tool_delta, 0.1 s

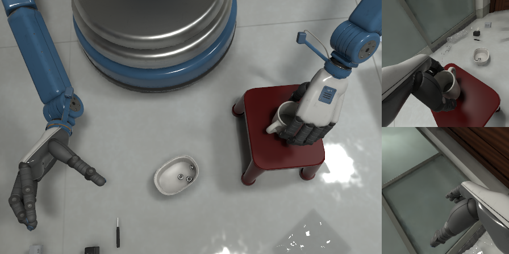R -297 744 87, 64 -8 -77, -71 -43 -55, 136, tips 21 -16 175, 30 148 177, 6 149 178, -18 150 173, -40 147 146. L 268 910 334, -20 98 4, 26 1 96, 86, tips 22 -13 177, 30 -120 178, 6 -120 178, -18 -120 173, -39 -123 155. Camera 1155, -2 95 32, 100 2 0

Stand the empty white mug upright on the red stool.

R500500500500500500500t500500500 L500500495500500500510t500507500i500494500m500493500r500492500l500494500
